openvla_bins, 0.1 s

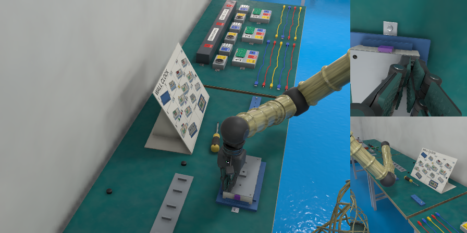R 183 226 1478, 0 80 60, -88 -28 38, 7. Base. Camera 1105, 0 -81 -58

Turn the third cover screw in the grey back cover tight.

128 128 128 128 128 128 51 128 128 128
